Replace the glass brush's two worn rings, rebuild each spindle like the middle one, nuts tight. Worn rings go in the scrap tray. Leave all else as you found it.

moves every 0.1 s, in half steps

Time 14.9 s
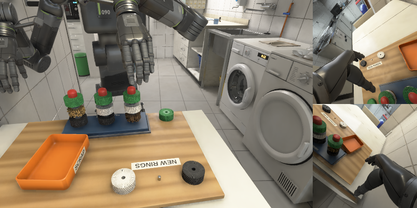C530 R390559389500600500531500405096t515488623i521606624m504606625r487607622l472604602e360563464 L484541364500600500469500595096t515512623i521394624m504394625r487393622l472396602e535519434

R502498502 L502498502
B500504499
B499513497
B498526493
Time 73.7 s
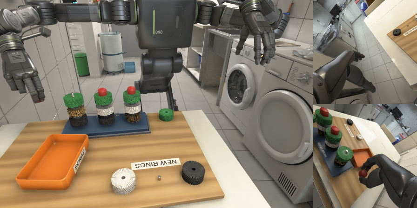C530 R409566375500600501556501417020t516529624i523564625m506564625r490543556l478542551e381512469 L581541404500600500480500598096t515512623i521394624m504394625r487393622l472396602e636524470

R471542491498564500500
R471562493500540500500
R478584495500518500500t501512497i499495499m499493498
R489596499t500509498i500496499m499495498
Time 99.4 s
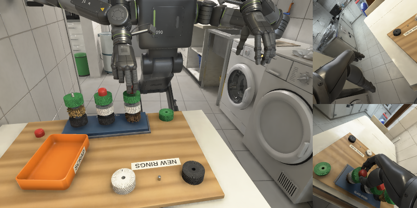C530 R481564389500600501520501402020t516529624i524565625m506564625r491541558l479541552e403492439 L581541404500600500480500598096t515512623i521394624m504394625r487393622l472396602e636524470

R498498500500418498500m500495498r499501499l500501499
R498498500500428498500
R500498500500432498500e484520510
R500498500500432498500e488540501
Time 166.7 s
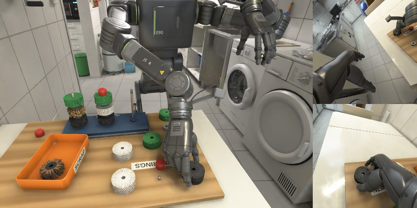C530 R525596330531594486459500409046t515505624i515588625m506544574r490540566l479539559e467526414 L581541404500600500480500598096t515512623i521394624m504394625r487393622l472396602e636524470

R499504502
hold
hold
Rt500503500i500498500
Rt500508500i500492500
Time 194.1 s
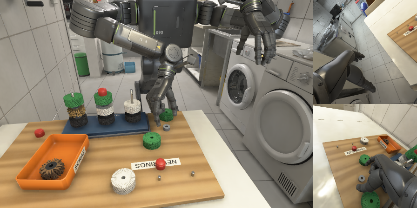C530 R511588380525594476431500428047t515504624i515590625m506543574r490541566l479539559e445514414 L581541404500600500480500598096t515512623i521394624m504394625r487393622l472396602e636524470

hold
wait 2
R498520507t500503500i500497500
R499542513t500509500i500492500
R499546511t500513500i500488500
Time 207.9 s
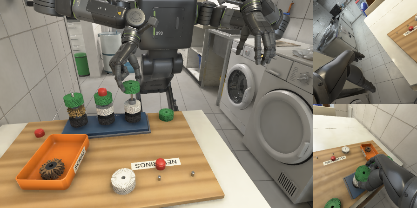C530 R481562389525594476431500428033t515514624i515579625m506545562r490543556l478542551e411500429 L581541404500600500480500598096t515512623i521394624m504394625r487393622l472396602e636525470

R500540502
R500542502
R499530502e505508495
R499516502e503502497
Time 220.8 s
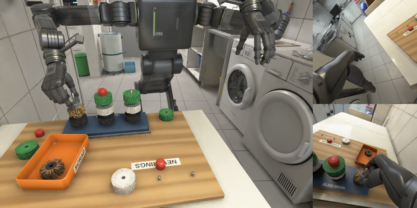C530 R434575382534594499497500400011t515528624i515564625m507544573r490541565l479539559e380516474 L581541404500600500480500598096t515512623i521394624m504394625r487393622l472396602e636525470

Rt501513496i502486496m500500497l501500497
Rt501514496i502486496m500500497r500500497l501501497
Rm500500497r500500497l501500498
Rm500500497l500500498
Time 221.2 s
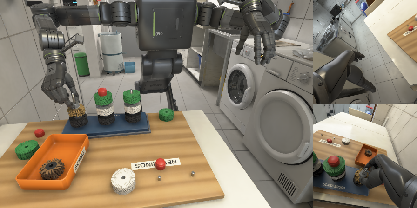C530 R434575382534594499497500400010t515528624i515563625m507544569r490540561l479539555e380516474 L581541404500600500480500598096t515512623i521394624m504394625r487393622l472396602e636525470

Rm500500497r500500497l500500498
hold
R502494501m500500497r500501497l500501498
R502474501
R502450501m500500497
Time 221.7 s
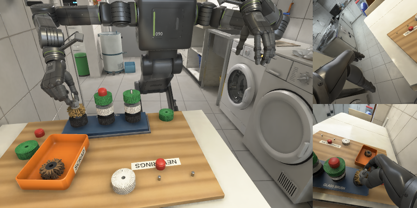C530 R434572382534594499496500400010t515528624i515563625m507544565r490541557l479540552e380516475 L581541404500600500480500598096t515512623i521394624m504394625r487393622l472396602e636525470

R500422502r499501498l500501499
R493412504
R462448514m499501499r499501499l500501499
R430496524e494526549
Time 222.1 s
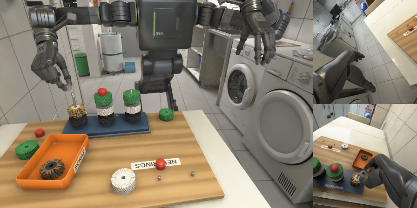C530 R428560383534594499497500400011t515528624i515563625m506545563r490542556l478542551e379517478 L581541404500600500480500598096t515512623i521394624m504394625r487393622l472396602e636525470

R415532530e496538557
R414550528e495530555
R432568523e499518537
R451586519e500512525
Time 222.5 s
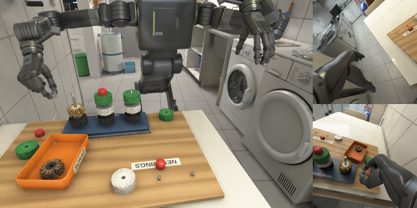C530 R412572389534594499497500400011t515528624i515563625m506545563r490542556l478542551e378523489 L581541405500600500480500598096t515512623i521394624m504394625r487393622l472396602e636525470

R474594511
R489596505
R496590501e497472472
R500574500e501474463
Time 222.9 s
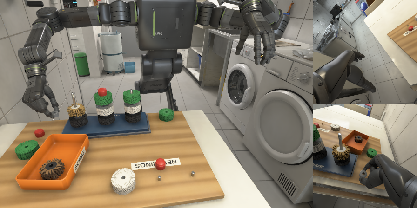C530 R409589389534594499497500400011t515528624i515563625m506545563r490542556l478542551e378521487 L581541404500600500480500598096t515512623i521394624m504394625r487393622l472396602e636525470

R502554501e500482469
R502530500
R502512501
hold
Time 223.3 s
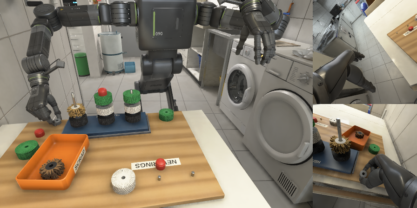C530 R409598389534594499497500400011t515528624i515563625m506545563r490542556l478542551e378518483 L581541404500600500480500598096t515512623i521394624m504394625r487393622l472396602e636525470

R500498502
hold
Rt502510498i502489497
Rt500503499i500496499
R502494501t500499500i500501500
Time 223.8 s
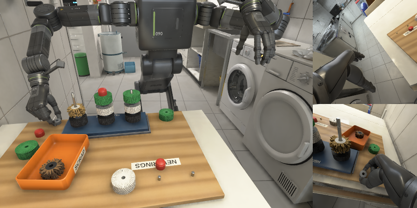C530 R409598389534594499497500400012t515527624i515564625m506545563r490542556l478542551e378519483 L581541404500600500480500598096t515512623i521394624m504394625r487393622l472396602e636525470

R502492501t500499500
R502488500t500499500i500502500
R502472500t500498500i500502500
R504452501t500494500i500507500m500500502r500499501l500499501
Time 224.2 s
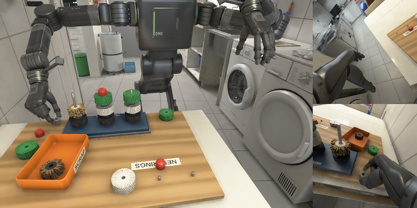C530 R409594389534594499497500400016t515525624i515566625m506545563r490542556l478542551e378519484 L581541404500600500480500598096t515512623i521394624m504394625r487393622l472396602e636525470

R510428499t500489500i500512500m500501504r501497503
R517412496t500485500i500516500m500498507r500499506l501498505
R501498504t500483500i500517500m500498508r500499505l501499504
R502496501i500513500m500499506l501498504
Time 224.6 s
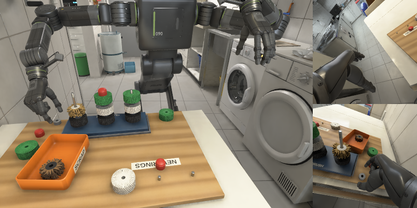C530 R410592389534594499497500400038t515511624i515583626m506543570r490540561l479540555e378519486 L581541404500600500480500598096t515512623i521394624m504394625r487393622l472396602e636525470

Rm500500504r500500502l500499504
Rr500500502
Rr500500502
Rr500500502 E496497
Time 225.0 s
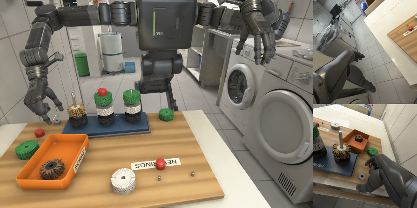C530 R410591389534594499497500400048t515504624i515590626m506543574r490540564l478539559e378519486 L581541404500600500480500598096t515512623i521394624m504394625r487393622l472396602e636525470

Rr500500502 E477485
E446464
E412440
Rl501500501 E386422
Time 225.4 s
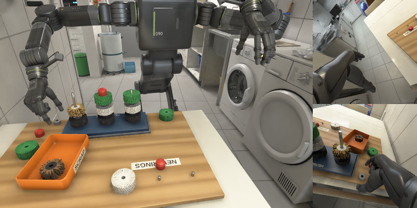C530 R410591389534594499497500400048t515504624i515590626m506543574r490540566l478539559e378519486 L581541404500600500480500598096t515512623i521394624m504394625r487393622l472396602e636525470

E374414
E379417
E400432
E434455
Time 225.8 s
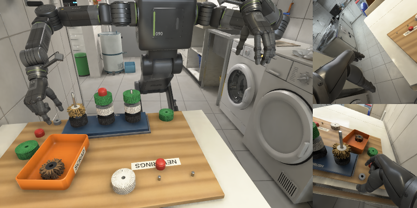C530 R410591389534594499497500400048t515504624i515590626m506543574r490540566l479539560e378519486 L581541404500600500480500598096t515512623i521394624m504394625r487393622l472396602e636525470

hold
hold
hold
hold
hold
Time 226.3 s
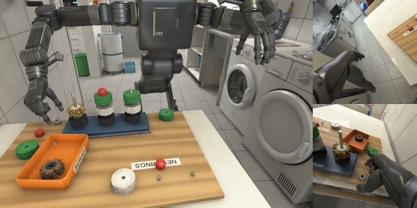C530 R410591389534594499497500400048t515504624i515590626m506543574r490540566l479539560e378519486 L581541404500600500480500598096t515512623i521394624m504394625r487393622l472396602e636525470

hold
E501501
E514510
E541528
E575552
E604572
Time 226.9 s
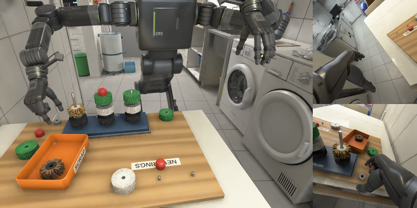C530 R410591389534594499497500400048t515504624i515590626m506543574r490540566l479539560e378519486 L581541404500600500480500598096t515512623i521394624m504394625r487393622l472396602e636525470

E620583
E617581
E597566
E562543
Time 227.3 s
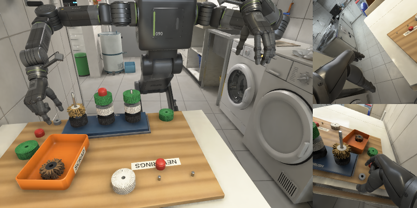C530 R410591389534594499497500400048t515504624i515590626m506543574r490540566l479539560e378519486 L581541404500600500480500598096t515512623i521394624m504394625r487393622l472396602e636525470

hold
hold
hold
hold
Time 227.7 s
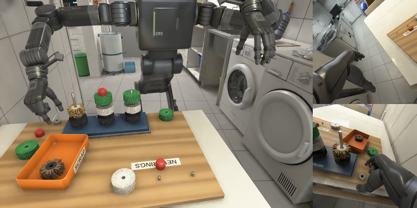C530 R410591389534594499497500400048t515504624i515590626m506543574r490540566l479539560e378519486 L581541404500600500480500598096t515512623i521394624m504394625r487393622l472396602e636525470

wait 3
R496498501 B500501500
R492498503 B501504500
R487496504 B502507500
R484494503 B504509500
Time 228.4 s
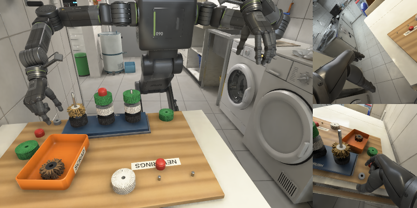C530 R409592389534594499497500400048t515504624i515590626m506543574r490540566l479539560e379519486 L581541404500600500480500598096t515512623i521394624m504394625r487393622l472396602e637525470

R480496503 B504511500
R474498505 B504513500
R472500505 B505514500
R472498505 B505514500
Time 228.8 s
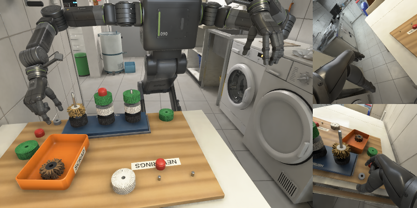C530 R410591389534594498497500400048t515504624i515590626m506543574r490540566l479539560e385519487 L588541404500600500480500598096t515512623i521394624m504394625r487393622l472396602e643525469

R473498503 B504513500
R476498504 B504512500
R479496505 B504511500
R484496503 B503508500
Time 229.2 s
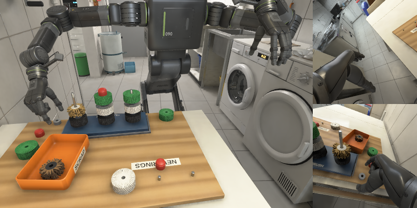C530 R410591389534594499497500400048t515504624i515590626m506543574r490540566l479539560e390520487 L593541403500600500480500598096t515512623i521394624m504394625r487393622l472396602e648525468

R490498501 B502505500
hold
hold
hold
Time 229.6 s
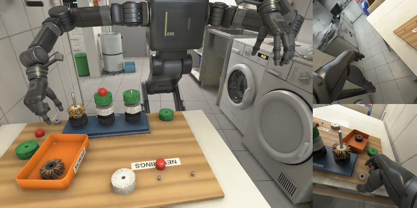C530 R410591389534594499497500400048t515504624i515590626m506543574r490540566l479539560e392520487 L595541402500600500480500598096t515512623i521394624m504394625r487393622l472396602e650525468

hold
R503496501
hold
hold
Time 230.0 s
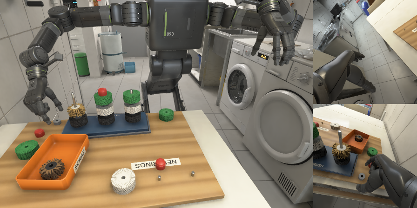C530 R410591389534594499497500400048t515504624i515590626m506543574r490540566l479539560e391520487 L595541402500600500480500598096t515512623i521394624m504394625r487393622l472396602e650525468

hold
R504474501
R510448499
R525426494
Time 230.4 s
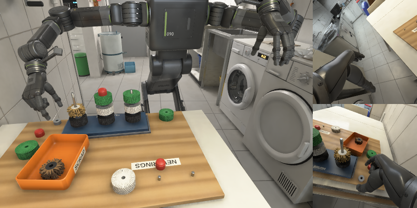C530 R411585389534594498496500400048t515504624i515590626m506543574r490540566l479539560e391520489 L595541402500600500480500598096t515512623i521394624m504394625r487393622l472396602e650525468

R544414487
R561412480
R573418478
R580422475
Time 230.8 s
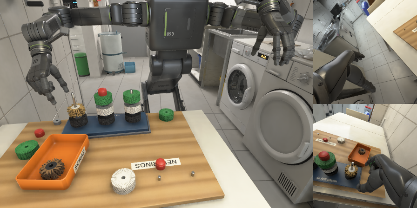C530 R424567385534594498496500400048t515504624i515590626m506543574r490540566l479539560e391518487 L595541403500600500480500598096t515512623i521394624m504394625r487393622l472396602e650525468

R576432476
R557484483
R535542490
R516576497
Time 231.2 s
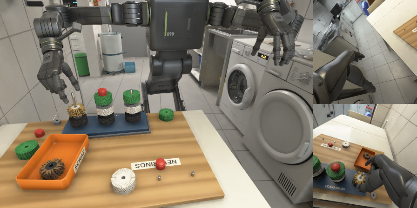C530 R434566381534594499496500400048t515504624i515590626m506543574r490540566l479539560e392517481 L595541402500600500480500598096t515512623i521394624m504394625r487393622l472396602e650525468

R504580501
R501560502
R501536502500500500500
R501514502
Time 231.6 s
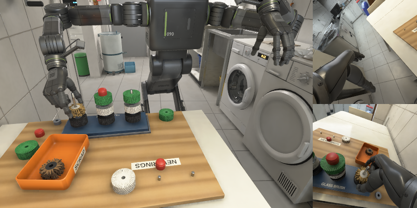C530 R434579381534594499497500400048t515504624i515590626m506543574r490540566l479539560e392516478 L595541402500600500480500598096t515512623i521394624m504394625r487393622l472396602e650525468

hold
hold
hold
Rt500507500i500495500
Rt500512500i500490500
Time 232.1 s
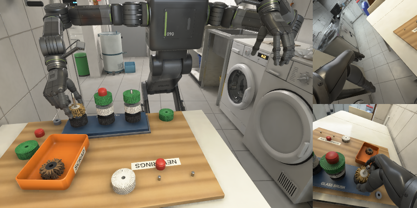C530 R434580381534594499497500400043t515507624i515587626m506543574r490540566l479539560e392516478 L595541402500600500480500598096t515512623i521394624m504394625r487393622l472396602e650525468

Rt500512500i500489500
Rt500509500i500489500
Rt500502500i500498500l500501499
Rt501507499i501494499m500500497r500500498l500500498
Rt501513498i501489498r500500497l501500497
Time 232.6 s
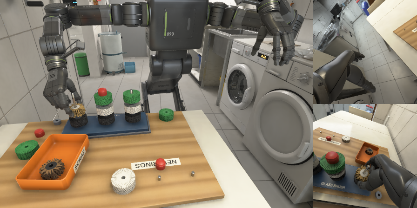C530 R434580381534594499497500400033t515514624i515580625m506543572r490540565l479539558e392516478 L595541402500600500480500598096t515512623i521394624m504394625r487393622l472396602e650525468

Ri501488499m500500497r500500497l501500497
Rt501516498i501485498m500500497r500500497
Rm500500497r500500497l500500497
Rm500500497r500500497
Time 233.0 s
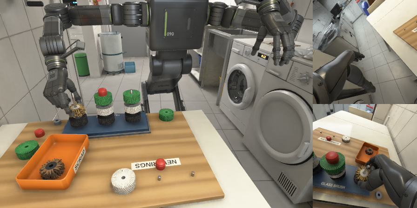C530 R434580381534594499497500400032t515515624i515580625m506543569r490540561l479539555e392516478 L595541402500600500480500598096t515512623i521394624m504394625r487393622l472396602e650525468

Rm500500497r500500497l500500498
Rm500500497r500501497l500501498
R503486501
R502464499m500500497r500501498l500501498
